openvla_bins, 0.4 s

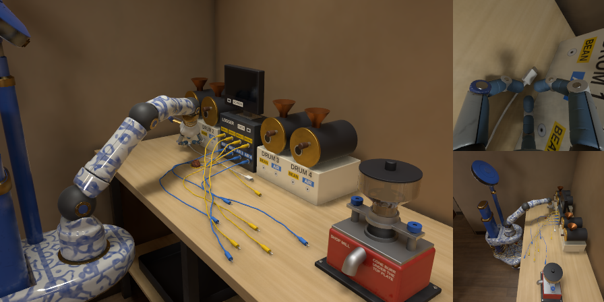R -168 -43 1806, -9 54 84, 78 -48 40, 21, tips 0 -17 133, 16 9 133, -17 10 133. Base. Camera 599, -1 -94 -34

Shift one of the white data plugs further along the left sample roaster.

127 139 140 128 125 128 23 128 130 128 125 127 128 131 126 128 128 128 128
